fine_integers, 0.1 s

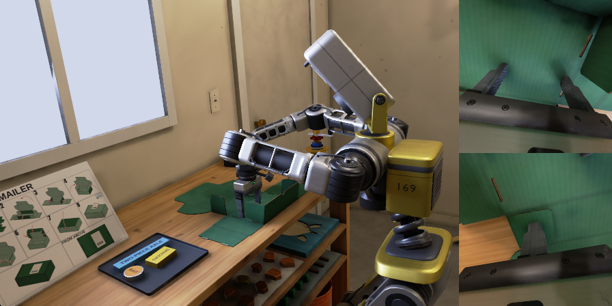R 561 -119 22, 0 0 -100, 3 100 0, 0. L 474 17 15, 1 0 -100, 3 100 0, 94. Base. Camera -277 1074 622, 59 -76 -29, -80 -59 -10
56073,-11857,2156,-450,-31396,-20,0,47439,1681,1472,483,31344,0,9414,0,0,0

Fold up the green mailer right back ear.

56302,-12141,2427,-437,-31337,-68,0,47456,1766,-628,484,31421,66,9422,0,0,0
